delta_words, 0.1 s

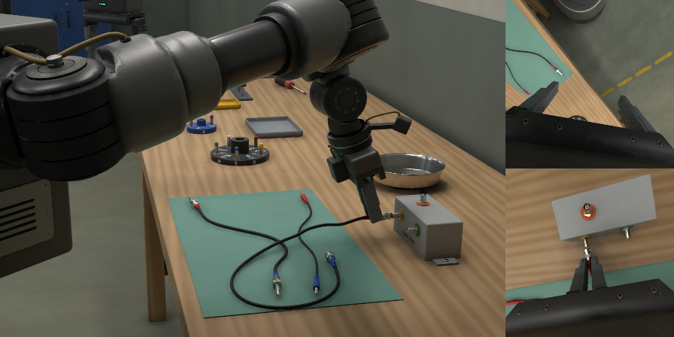R 196 465 1287, 31 95 7, 20 0 -98, 8. L -247 253 1495, 0 100 0, -78 0 62, 110. Camera 510, 0 29 96, 100 0 0

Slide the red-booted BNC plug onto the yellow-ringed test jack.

R right 4 tipright 1 close 8 L right 0
